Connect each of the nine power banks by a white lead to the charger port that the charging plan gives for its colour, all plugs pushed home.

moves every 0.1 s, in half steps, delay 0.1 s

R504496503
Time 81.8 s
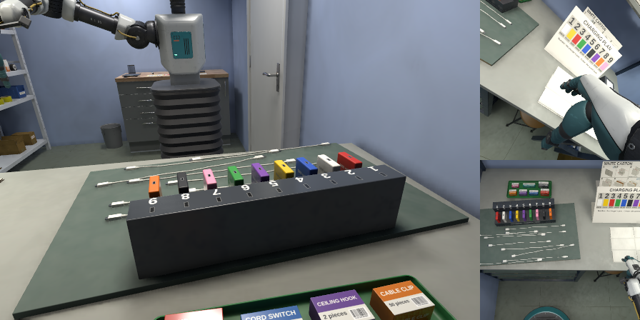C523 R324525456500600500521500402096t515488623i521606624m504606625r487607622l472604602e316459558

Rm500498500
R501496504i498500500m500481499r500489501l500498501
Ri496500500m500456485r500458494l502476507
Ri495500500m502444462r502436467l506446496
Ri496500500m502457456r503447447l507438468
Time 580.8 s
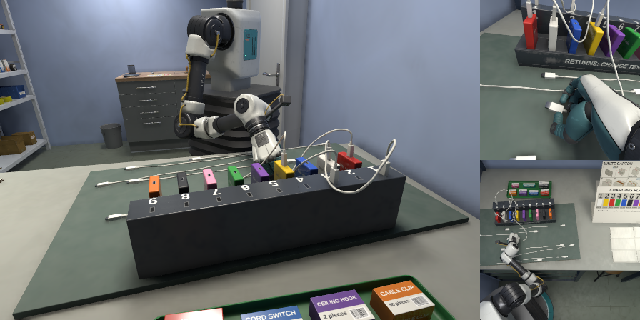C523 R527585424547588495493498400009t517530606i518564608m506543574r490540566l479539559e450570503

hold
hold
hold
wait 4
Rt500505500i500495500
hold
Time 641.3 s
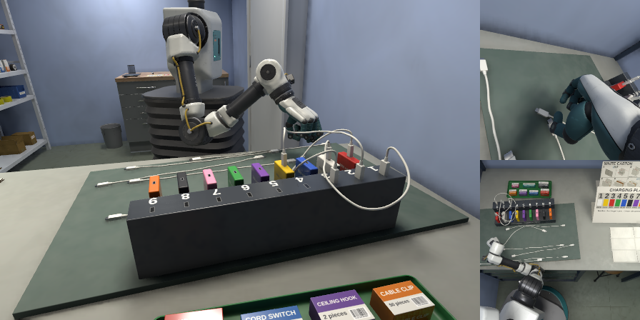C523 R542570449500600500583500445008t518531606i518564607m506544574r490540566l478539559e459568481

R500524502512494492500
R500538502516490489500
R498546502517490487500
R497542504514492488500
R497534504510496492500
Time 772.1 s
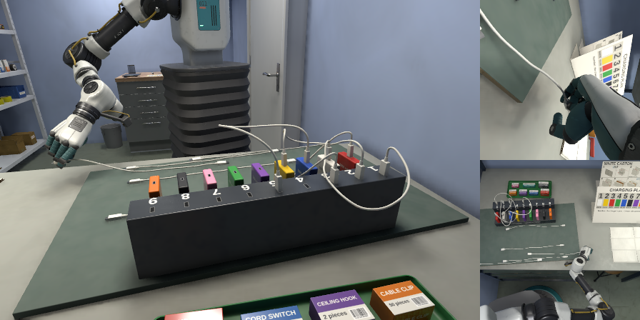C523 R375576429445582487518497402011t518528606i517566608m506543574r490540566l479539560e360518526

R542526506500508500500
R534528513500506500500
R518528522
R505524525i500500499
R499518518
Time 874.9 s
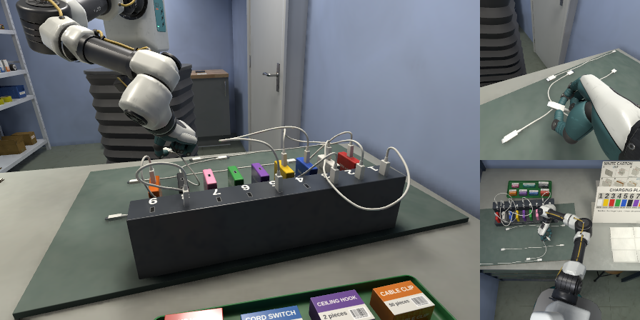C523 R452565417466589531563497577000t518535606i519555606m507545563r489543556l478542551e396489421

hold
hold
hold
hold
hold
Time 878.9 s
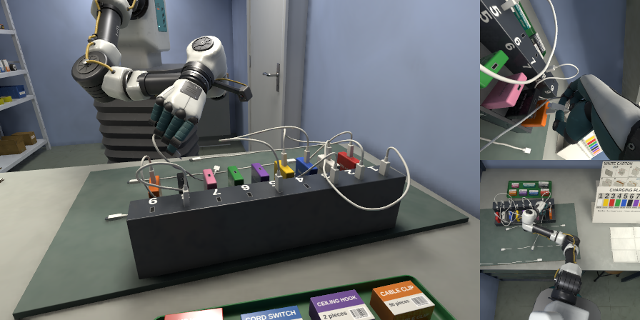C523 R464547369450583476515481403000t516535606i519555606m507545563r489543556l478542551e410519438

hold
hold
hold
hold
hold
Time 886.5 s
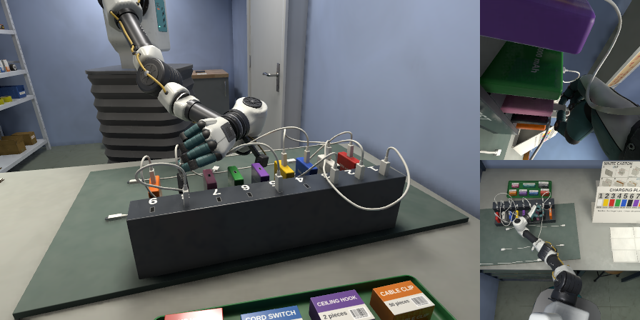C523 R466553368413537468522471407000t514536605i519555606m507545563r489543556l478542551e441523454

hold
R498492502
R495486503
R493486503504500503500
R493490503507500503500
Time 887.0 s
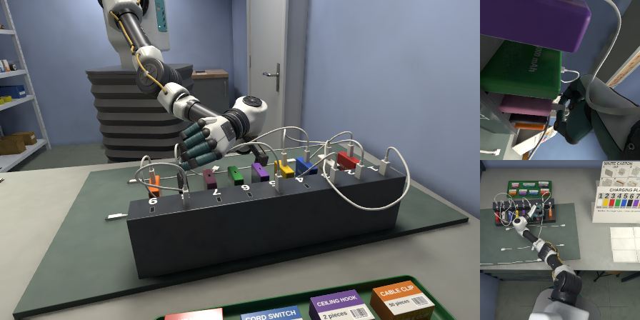C523 R466552368413537468522472407000t515536606i519555606m507545563r489543556l478542551e440523453

hold
hold
hold
hold
hold
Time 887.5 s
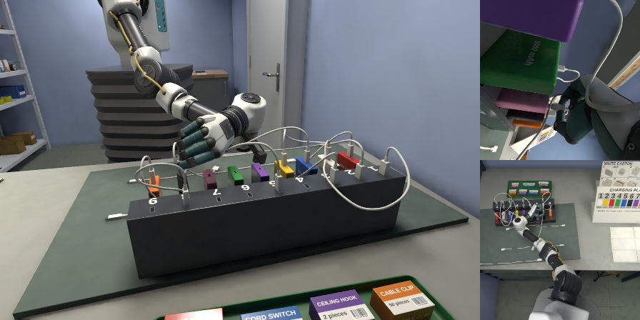C523 R466551368412537469523476406000t515536606i519555606m507545563r489543556l478542551e439523453

hold
hold
hold
hold
R500496502
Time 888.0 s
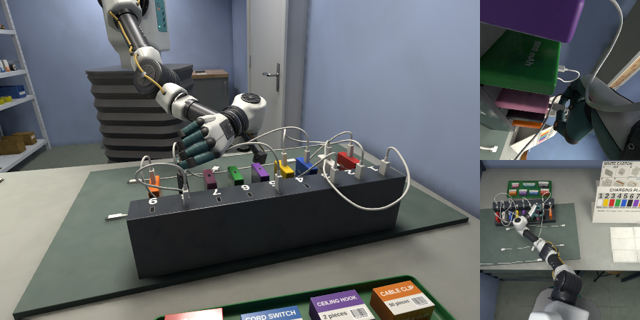C523 R466551368412537469523475406000t515536606i519555606m507545563r489543556l478542551e439523453

R502498500
hold
R500498502
R498498502
R497500504
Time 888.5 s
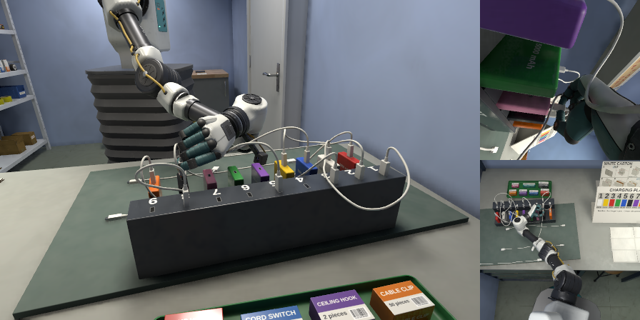C523 R466551368412537469523475406000t515536606i519555606m507545563r489543556l478542551e441523453

hold
hold
hold
hold
R498498502
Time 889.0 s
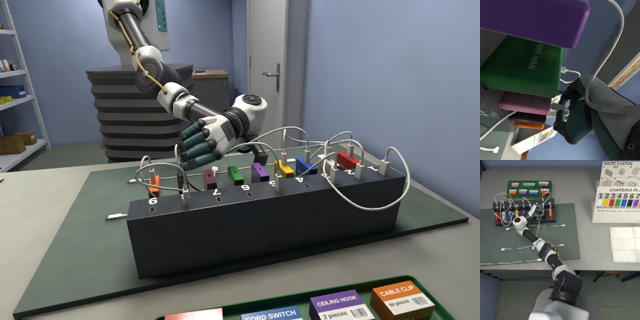C523 R466552368412537469523475406000t515536606i519555606m507545563r489543556l478542551e441523453

hold
R498500502
hold
hold
hold
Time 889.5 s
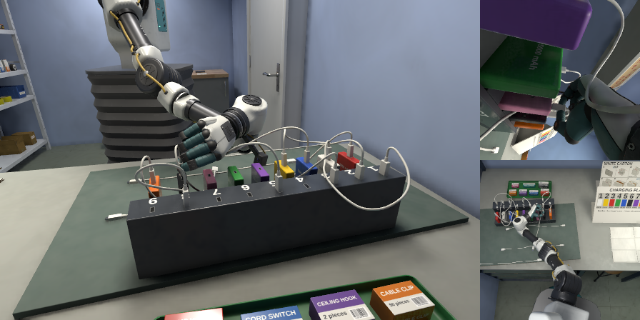C523 R466552368412537469523475406000t514536606i519555606m507545563r489543556l478542551e441523453

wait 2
R497502504498500500500
R497504504496500499500
R497504504494500499500
R497504504494500499500
hold
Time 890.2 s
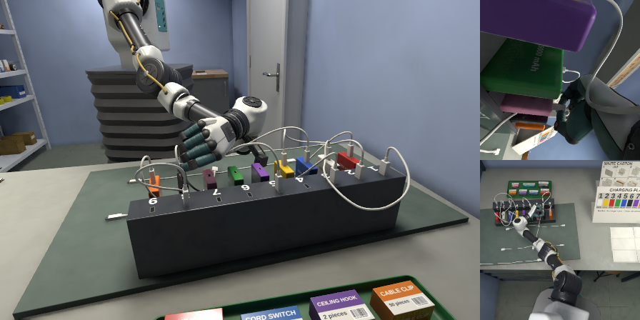C523 R466552368413536468522472407000t514536606i519555606m507545563r489543556l478542551e441523454

R495506503
R495506503500500500500
hold
hold
hold
R497506504
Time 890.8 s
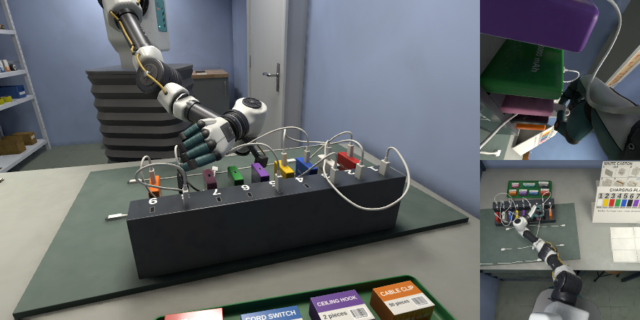C523 R466552368413537468522471407000t514536605i519555606m507545563r489543556l478542551e441523454

R497510504498500500500
hold
R495510503498500502500
R495512503498500502500
hold
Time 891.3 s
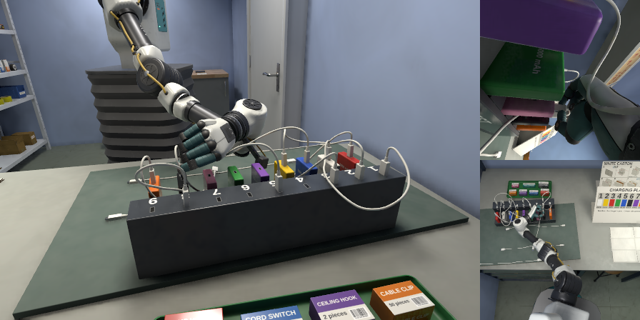C523 R466553368413536467522468408000t513536605i519555606m507545563r489543556l478542551e442523454

hold
R495512503
hold
hold
hold
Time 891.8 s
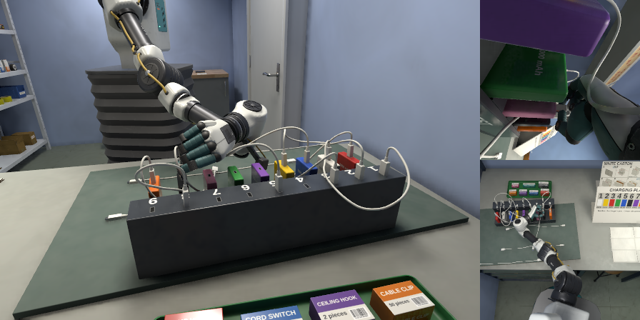C523 R466553368413537467522468408000t512537605i519555606m507545563r489543556l478542551e442522454

R495512505
R495514505
hold
R495514505
hold
R495516505
hold
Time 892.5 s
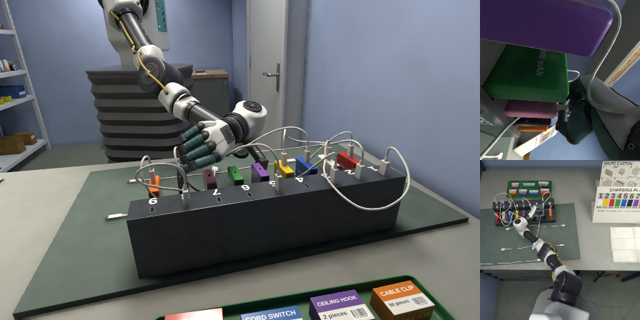C523 R466553368413537467522468408000t512537604i519555607m507545563r489543556l478542551e442522454

hold
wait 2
R497514507
R497516507500500502500
R497518507
R495518507498500502500
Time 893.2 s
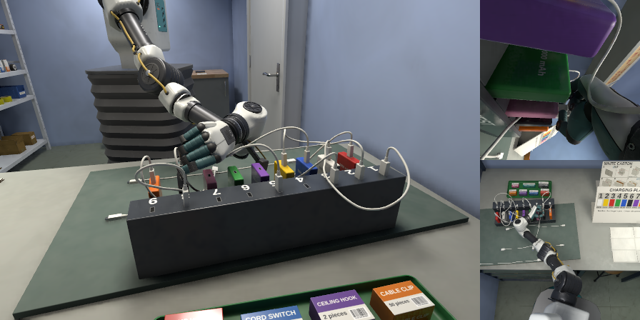C523 R466554368413537466522467408000t512537604i519556607m507545563r489543556l478542551e443522454

hold
R497516507
hold
R497518507
hold
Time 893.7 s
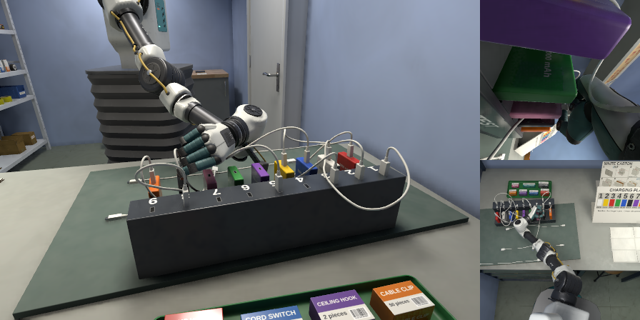C523 R466555368413536466521465409000t511538604i519556607m507545563r489543556l478542551e443522454

hold
hold
R499502504502500500500
R497504506
R495504507502498502500
R497500507t509520488i505479486
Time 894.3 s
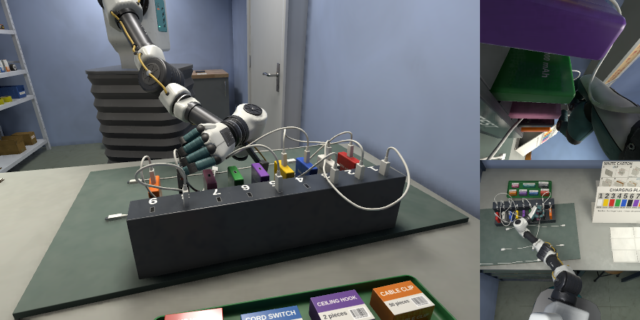C523 R466554368414537466522466409000t511538604i519556607m507545563r489543556l478542551e442523454

Rt508514493i503485491m500499502r500500502l500499501
Rt507502499i501498497m500498507r500499503l501498505
Rt505493502i499507500m500500508r501498508l501497506
Rt505491503i498509500m500499509r500499505l501498507
R497500504t505491503i498508501
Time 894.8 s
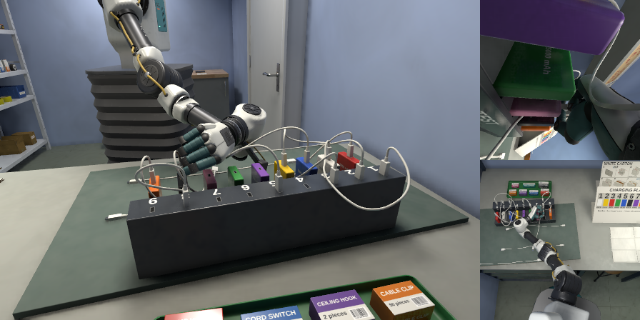C523 R466555368413536466522466408005t515533605i518562607m507544571r490541562l479539557e441523455

Rt504493502i499504500r500500502l500500502
Ri500501500r500500502l500500501
Rt504495501i500499500
Rt505496501r500500502
Ri500499500
Rr500499501
Rt505497501m499501501
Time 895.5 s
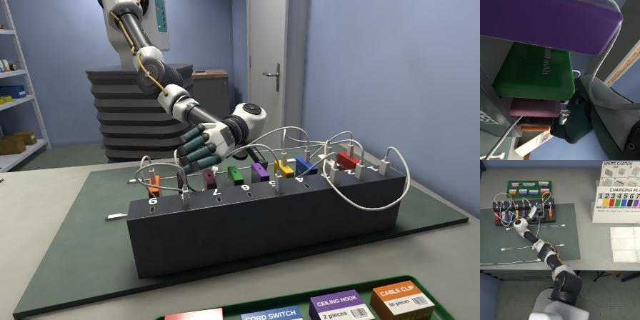C523 R466554368413536466522467408011t517529606i517565608m506543574r490540566l478539559e441523454

hold
R503500505t505496501i500501500
R513496508
R526492513
R540486516t505497501
R547476521t504499501
R547460531498502502500t498502500
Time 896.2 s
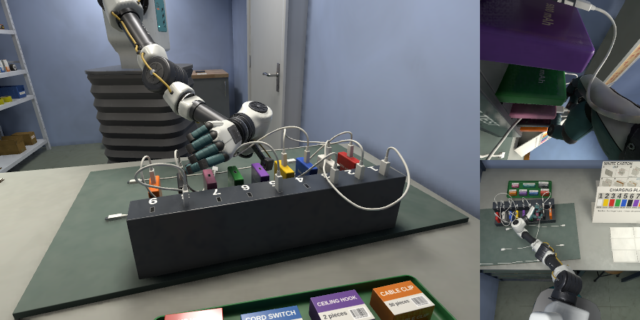C523 R472553370413536466522467408015t521525607i518566608m506544575r490540566l478539559e449519456

R533454539t496503499
R517456538498500500500t496503499
R502464533
R497474528
R496482520
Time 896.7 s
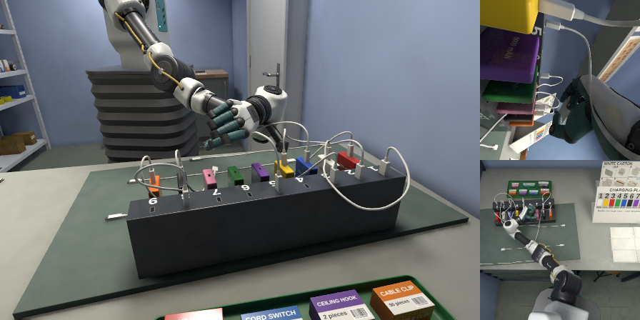C523 R479544378413536465522466409012t518528607i518566608m506544575r490540566l478539559e448522459

hold
R499494504500502500500
hold
hold
hold
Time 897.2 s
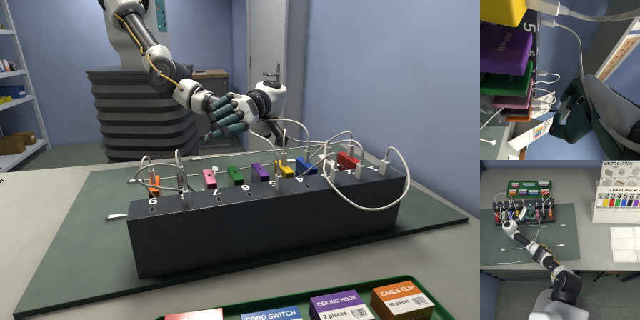C523 R479543379413536466521466408012t518528607i518566608m506544575r490540566l478539559e448522459

R496496509505496495500
R495494517512492492500
R492492531518484489500
R493490539523478488500
R489490549527470487500
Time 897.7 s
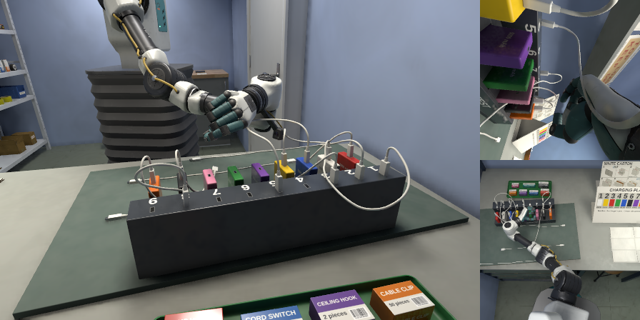C523 R478543383418544463527473407012t518528607i518566608m506544575r490540566l478539559e438528460

R487490548527464487500
R482498531525462486500
R481506513523460484500
R484512507523458484500
R492514513525458486500
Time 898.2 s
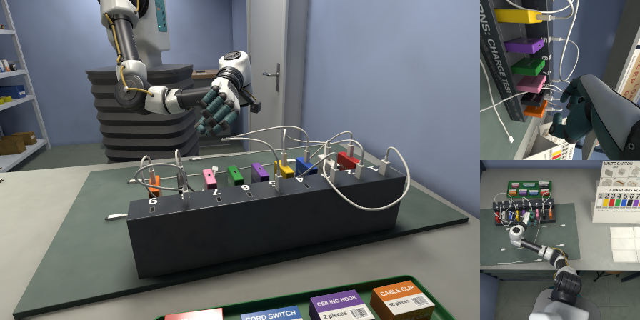C523 R475544390439562452554488416012t518528607i518566608m506544575r490540566l478539559e415533454

R498518522527458489500
R500522531529460489500
R502526545532462492500
R501528557534464494500
R498528565533470498500
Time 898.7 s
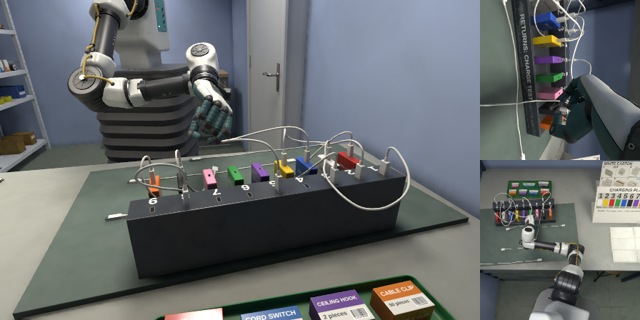C523 R476551397463579451579500439012t518528607i518566608m506544575r490540566l478539559e394522441

R496524564530474502500
R496518552524482502500
R497512540518488503500
R500506522510494502500
R502502511
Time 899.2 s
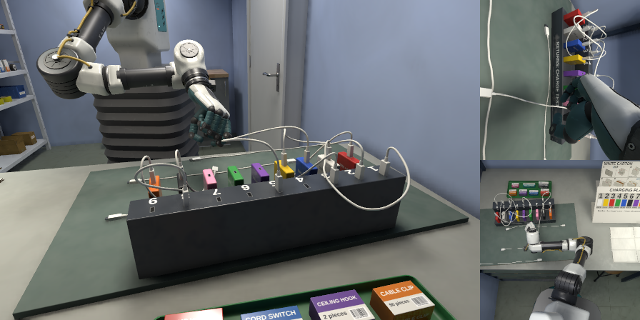C523 R475557410469588463589512455012t518528607i518566608m506544575r490540566l478539559e388514435

hold
hold
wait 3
R504498501
hold
hold
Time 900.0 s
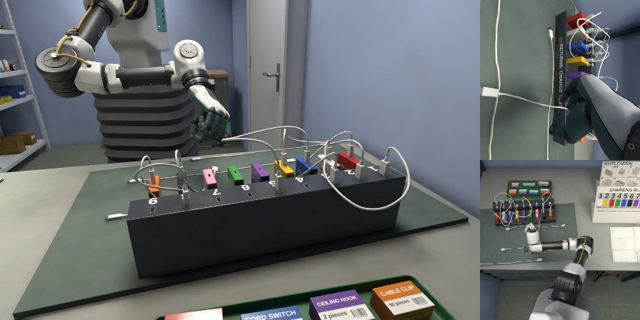C523 R475557410470588463589512456012t518528607i518566608m506544575r490540566l478539559e388515436

R504498503
hold
hold
B500500499
R507498505500498500500 B501500496
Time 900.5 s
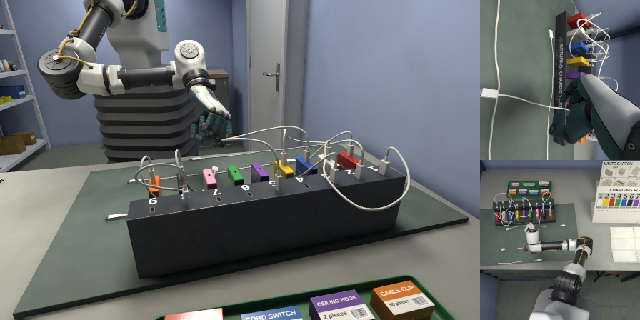C523 R475557410470588463589512456012t518528607i518566608m506544575r490540566l478539559e388516436

R512498510500496500500 B502501492
R518498514500494500500 B504502488
R523496517500494500500 B505502485
R527498519500492500500 B506502482
R529498520500492500500 B506502480
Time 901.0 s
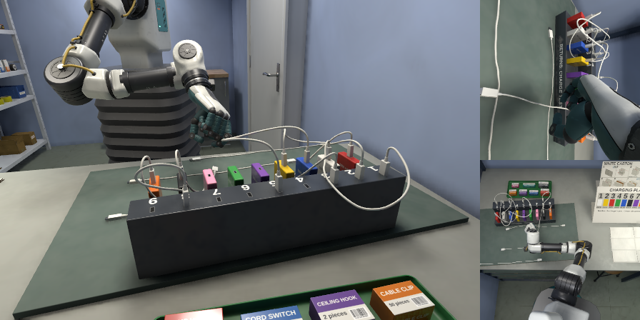C523 R475557410470588464589512456012t518528607i518566608m506544575r490540566l478539559e390523444

R527498519498492500500 B506502480
R527498521498492500500 B506502480
R525498519500492500500 B505502482
R523496517500492500500 B504502484
R518496514500494500500 B504501488
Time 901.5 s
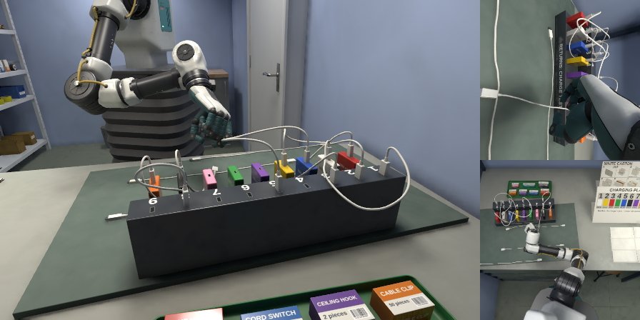C523 R475557410470588463589512455012t518528607i518566608m506544575r490540566l478539559e393531454

R510498510500496500500 B503501491
R507498505
hold
hold
hold
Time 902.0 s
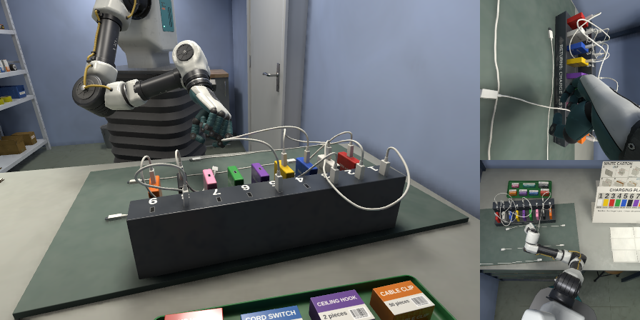C523 R476557410470588463589512456012t518528607i518566608m506544575r490540566l478539559e394533456

hold
R502498502500498500500
R505504507504492499500
R508512512509484496500
R511522518513476494500
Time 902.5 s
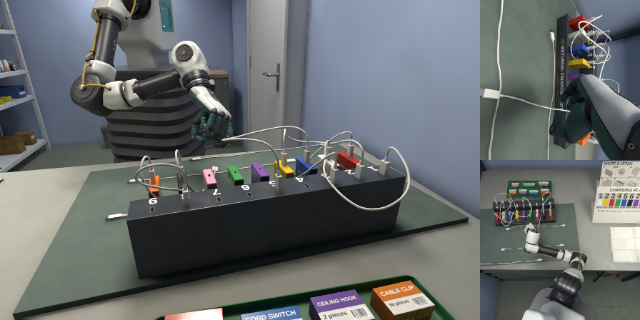C523 R476558411473589464591512461012t518528607i518566608m506544575r490540566l478539559e392532454

R512528525518472491500
R510528534522468490500
R508528542527468489500
R505526550531468487500
R502522553533472486500
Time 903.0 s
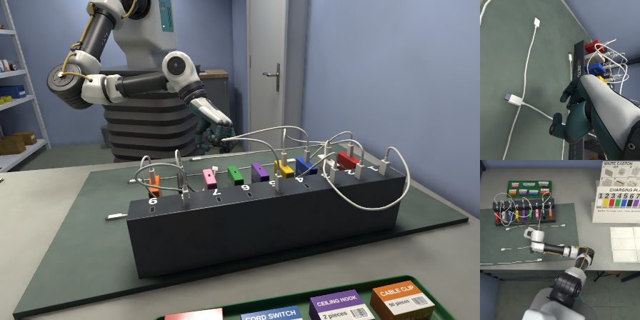C523 R479566420489597478599509488012t518528607i518566608m506544575r490540566l478539559e382522446

R500516553531478487500
R499510549529482489500
R497506538522488490500
R497502528518492493500
R499500516
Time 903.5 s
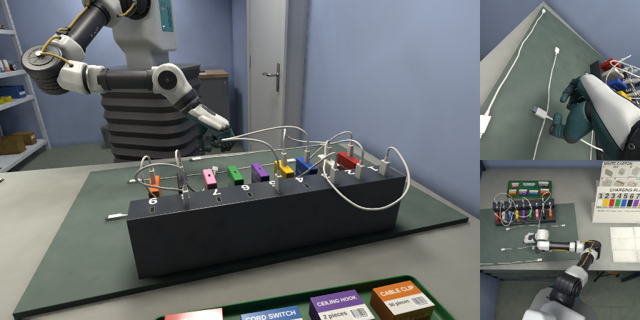C523 R479570431500600498600500504012t518528607i518566608m506544575r490540566l478539559e376512439

hold
hold
R502498502
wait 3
R502500502
hold
hold
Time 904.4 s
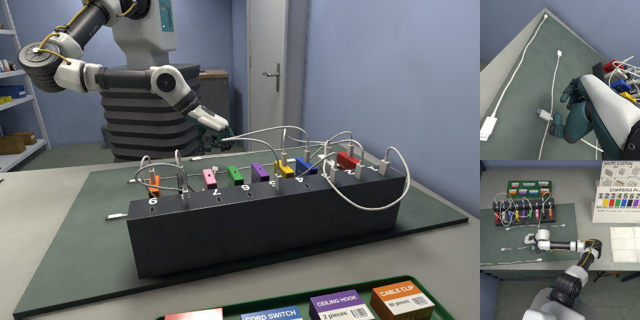C523 R479570432500600500600500504012t518528607i518566608m506544575r490540566l478539559e376512440

hold
R500504502508498500500
R500508500514498501500
R498514498522500500500
R500518498526500501500
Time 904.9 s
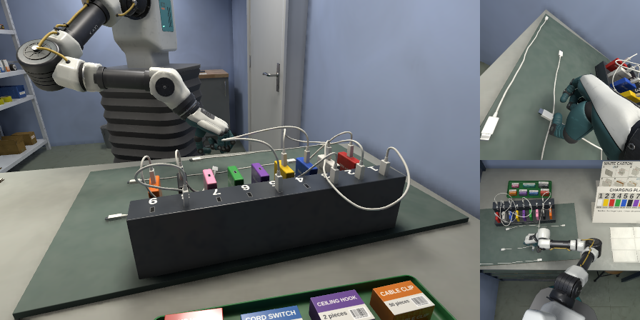C523 R479572432500600509600500505012t518528607i518566608m506544575r490540566l478539559e377510438

R499522496530500502500
R499522496532500502500
R499524496536500501500
R498524498536498501500
R500526500531498500500
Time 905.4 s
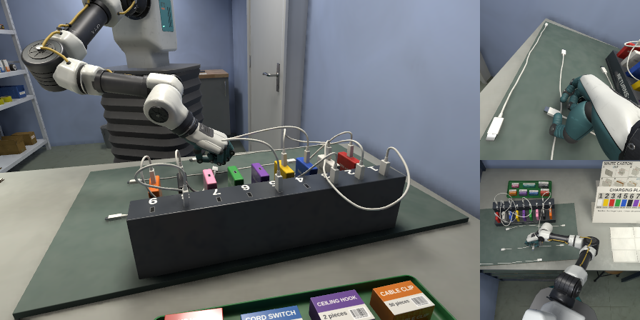C523 R478578432499593537600499505012t518528607i518566608m506544575r490540566l478539559e382512437

R500526502522500500500
R500524502512500500500
R500518502
R502512502
R502506502500500500500
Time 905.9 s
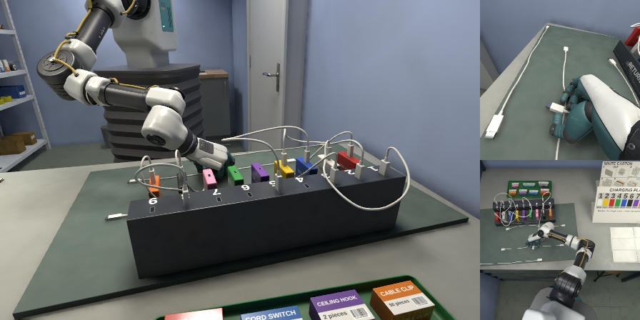C523 R478584432499588547600498506012t518528607i518566608m506544575r490540566l478539559e386517440

R500502502
R500500502
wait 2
Rt499501499i500498499m501500499
R500496502t500507498i501492497m501499497r500500498l501500499
Rt501513494i502486493m500500497r500500497l501500497
Rt502516493i503484492m500500497
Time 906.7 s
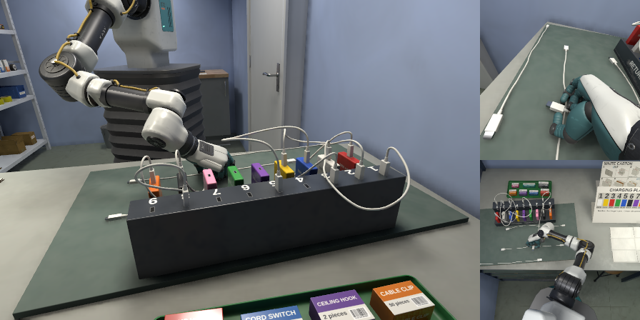C523 R478585432499588547600498506006t517532605i518562606m507544573r490540565l479539559e386517440

Rt500497501i499504502m500500502r500500502l500500501
Rt500497502i499504503m500500502r500500502l500500502
Rt500496501i499505503r500500502
Rm500500501r500500501l500500501
Rt500499500i500501500
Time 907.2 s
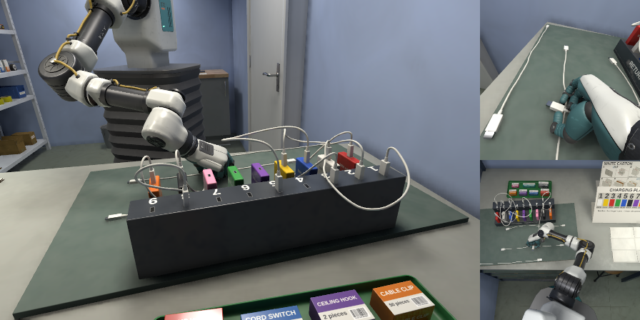C523 R478585432499588547600498506010t518529607i517565608m506544573r490540565l479539559e386517440

Rt500505500i501494500
hold
hold
Rt500498499i500499499
Rt500501498i500496497m500500499r500500499l501500499
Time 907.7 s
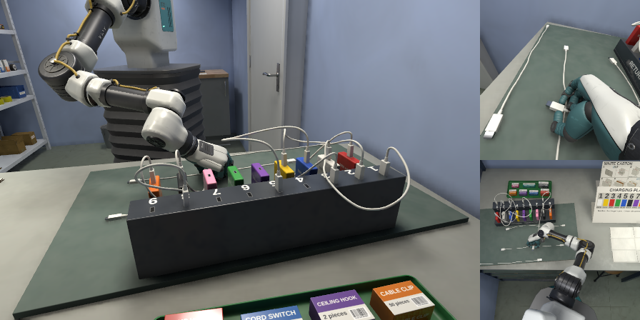C523 R478584432499588547600498506005t518532607i518561609m506543574r490540566l478539559e386517440

Rt501505497i501494496m500500497r500500497l501500497
Rt501507497i501493497
Rm500500497r500500497
Rt500508497i501493498m500500497r500500497l501501497
Rm500500497
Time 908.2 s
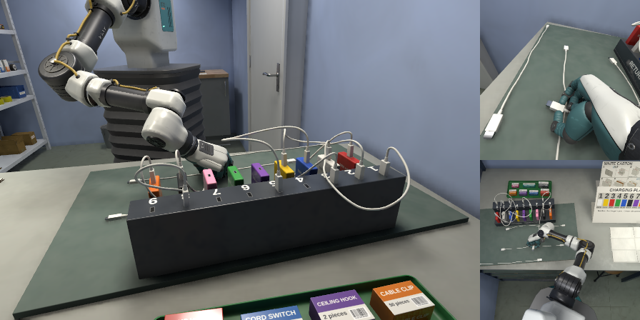C523 R478585432499588547600498506004t518532606i518559607m507543570r490540562l479539556e386517440

Rt500505498i501495499m500500497r500500497
Rt500503498i500497499m500500497r500501497l500500498
Rt501504498i501496498m500500497l500501498
Ri501495498m500501498
Rr500502499l500501499
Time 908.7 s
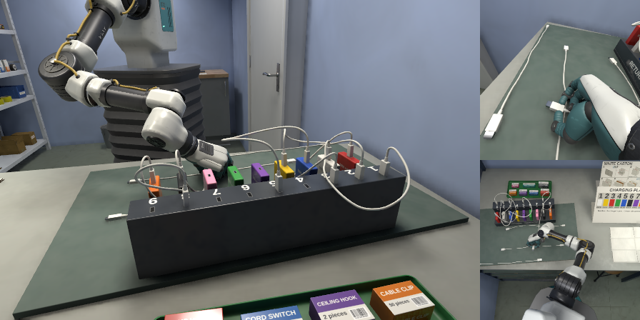C523 R478585432499588547600498506004t518532607i518559608m507544565r490541558l479541553e386517440

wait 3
R500496502
hold
hold
R502496502
hold
Rt500503499i500496499
Rt500501500i500499500
Rt500499500i500501500
